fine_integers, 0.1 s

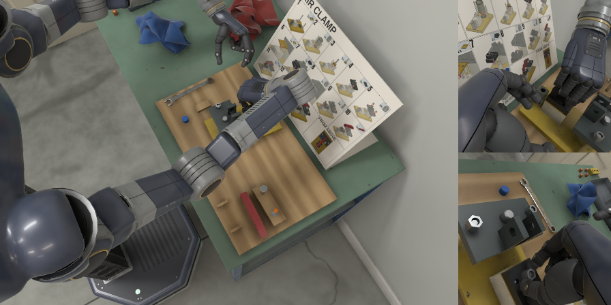R 552 14 103, 6 3 -100, -50 86 0, 3, tips 15 33 125, 16 59 127, 7 43 74, -10 40 66, -21 39 60. L 565 149 159, -46 -62 -64, -80 60 0, 53, tips 15 -13 125, 24 -81 126, 7 -81 126, -10 -40 66, -21 -39 59. Base. Camera 267 -411 1049, 16 33 -93, 88 -48 -2
55211,1435,10321,-8045,29721,299,287,1522,3335,12502,1580,5900,12659,656,4342,7408,-982,4028,6579,-2127,3878,5987,56516,14916,15862,10382,-20640,4892,5284,1516,-1283,12464,2378,-8063,12561,656,-8072,12593,-972,-4011,6614,-2141,-3883,5948,0,0,0

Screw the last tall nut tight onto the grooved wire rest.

55208,1393,10336,-6073,30134,330,0,1522,3635,12402,1680,5400,12459,653,4345,7421,-985,4031,6580,-2105,3880,6003,56537,14886,15854,10388,-20641,4883,5334,1532,-1288,12465,2377,-8077,12562,655,-8082,12594,-977,-4007,6584,-2119,-3875,5947,0,6,-2
